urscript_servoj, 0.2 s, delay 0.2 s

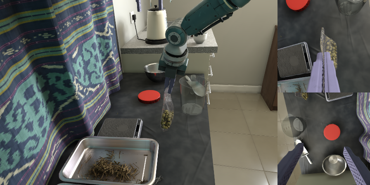R joints 88 -2 -83 71 -93 93 -5, 347 46 446, -1 5 -100, 98 -21 -2, 80. L joints 8 65 -51 96 -107 37 -77, 255 255 198, 18 -35 -92, -98 4 -21, 2. Torso joints 781. Camera 179 853 516, 26 -84 -47, -97 -25 -9
servoj([1.5292, -0.0262, -1.4513, 1.2424, -1.6205, 1.6274, -0.0930]) # right
rq_move(0) # right
servoj([0.1415, 1.1304, -0.8949, 1.6825, -1.8616, 0.6530, -1.3410]) # left
rq_move(250) # left
set_torso([0.781])

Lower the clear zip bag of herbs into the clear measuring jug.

servoj([1.5169, -0.0263, -1.4565, 1.2424, -1.6305, 1.6197, -0.0942]) # right
servoj([0.1431, 1.1129, -0.8999, 1.6560, -1.8571, 0.6469, -1.3602]) # left
rq_move(242) # left
set_torso([0.826])
